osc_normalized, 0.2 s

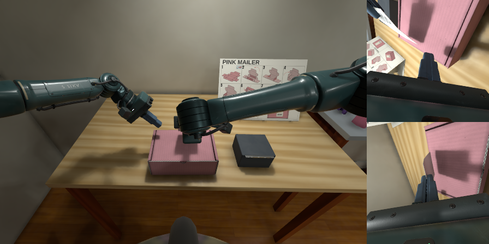R 505 -20 189, 70 0 -71, -71 -3 -70, 0. L 565 95 144, 0 -67 -74, 0 74 -67, 0. Base. Head 0 40. Camera 114 0 532, 76 0 -64, 0 -100 0

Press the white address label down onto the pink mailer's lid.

[-0.031, 0.007, -0.062, 0.000, 0.000, 0.000, 1.00, 0.000, 0.000, 0.000, 0.000, 0.000, 0.000, 1.00, 0.000, 0.000, 0.000, 0.000, 0.000]
